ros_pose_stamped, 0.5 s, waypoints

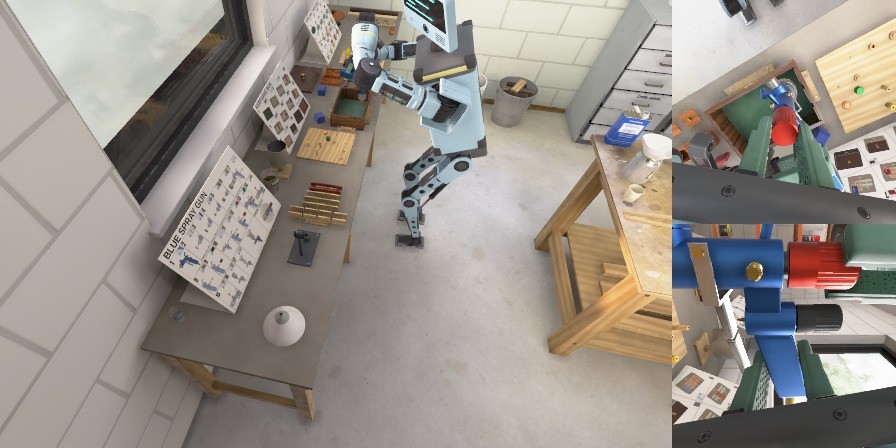R 492 -48 1097, 9 99 6, -25 -3 97, 28. L 414 -58 1137, -1 2 -100, 69 72 1, 24. Base. Camera 255 1608 2079, 10 -60 -79, -98 -18 1
right_pose: {position: {x: 0.4919, y: -0.0478, z: 1.0969}, orientation: {x: -0.056, y: 0.685, z: 0.716, w: 0.122}}
right_gripper: {position: 0.0285}
left_pose: {position: {x: 0.4142, y: -0.0583, z: 1.1374}, orientation: {x: -0.372, y: -0.928, z: -0.008, w: 0.007}}
left_gripper: {position: 0.0245}
base: {forward: 0.0000, left: 0.0000, turn_left: 0.000}

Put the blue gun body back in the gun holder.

right_pose: {position: {x: 0.4911, y: -0.0472, z: 1.0984}, orientation: {x: -0.053, y: 0.685, z: 0.718, w: 0.117}}
right_gripper: {position: 0.0002}
left_pose: {position: {x: 0.4133, y: -0.0582, z: 1.1382}, orientation: {x: -0.376, y: -0.926, z: -0.009, w: 0.007}}
left_gripper: {position: 0.0395}
base: {forward: 0.0000, left: 0.0001, turn_left: 0.000}
